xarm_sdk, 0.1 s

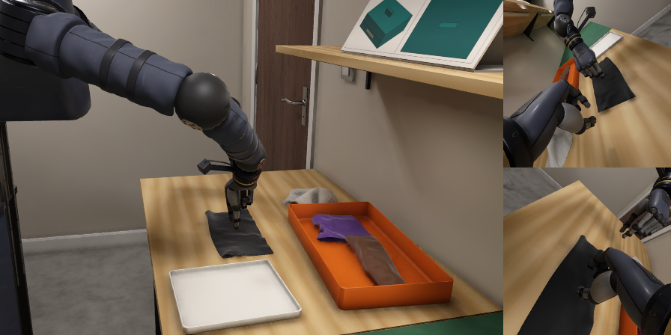R 467 -29 35, 0 -1 -100, -3 100 -1, 18, tips 15 23 124, 15 70 126, 7 43 74, -10 40 66, -21 39 60. L 509 150 96, 3 -21 -98, -12 97 -21, 10, tips 15 -29 125, 15 -65 125, 7 -44 74, -10 -40 66, -21 -39 60. Base. Camera 264 -1173 520, 20 94 -28, 98 -20 2
right.set_servo_cartesian([467.4, -28.8, 35.3, -179.2, 0.1, -178.5])
right.set_gripper_position(163)
right.move_thumb(14.7, 23.4, 124.4)
right.move_index(15.1, 70.4, 125.5)
right.move_middle(6.7, 43.0, 73.9)
right.move_ring(-9.6, 40.0, 66.2)
right.move_little(-21.3, 39.4, 59.7)
left.set_servo_cartesian([508.8, 150.3, 95.5, -167.8, 0.4, -173.1])
left.set_gripper_position(87)
left.move_thumb(15.2, -29.3, 124.6)
left.move_index(15.3, -64.8, 125.3)
left.move_middle(6.5, -43.6, 73.7)
left.move_ring(-9.8, -40.2, 65.8)
left.move_little(-21.5, -39.2, 59.7)
base.move(0.0, 0.0, 0.0)

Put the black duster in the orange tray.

right.set_servo_cartesian([467.6, -28.8, 26.2, -179.1, 0.2, -178.3])
right.set_gripper_position(166)
right.move_thumb(14.9, 22.8, 124.4)
right.move_index(15.0, 70.5, 125.5)
right.move_middle(6.6, 43.0, 74.0)
right.move_ring(-9.7, 40.2, 65.5)
right.move_little(-21.2, 39.4, 59.8)
left.set_gripper_position(86)
left.move_thumb(15.2, -29.0, 124.4)
left.move_index(15.4, -64.9, 125.3)
left.move_middle(6.5, -43.3, 73.7)
left.move_ring(-9.9, -40.3, 65.1)
left.move_little(-21.5, -39.4, 59.5)
